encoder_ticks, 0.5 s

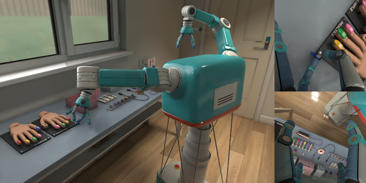R joints 126 68 -68 109 133 -106 -12, 329 -186 372, 0 0 -100, 0 100 0, 126, tips 0 -73 123, 72 0 123, 0 72 123, -72 0 123. L joints 60 93 -73 107 70 -92 -39, 366 588 30, -18 52 -84, -27 79 55, 15, tips 0 14 123, 96 0 109, 0 -14 123, -92 0 112. Torso joints 302. Base. Camera -557 834 560, 76 -53 -37, -57 -82 0
3483,2820,1270,3289,3562,842,1909,126,0,-73,123,72,0,123,0,72,123,-72,0,123,2730,3108,1214,3263,2846,1000,1606,15,0,14,123,96,0,109,0,-14,123,-92,0,112,302,0,0,2048

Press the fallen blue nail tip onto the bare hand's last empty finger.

3483,2820,1270,3289,3562,842,1909,126,0,-73,123,72,0,123,0,72,123,-72,0,123,2729,3113,1215,3261,2847,1002,1599,15,0,14,123,96,0,109,0,-14,123,-96,0,108,302,0,0,2048
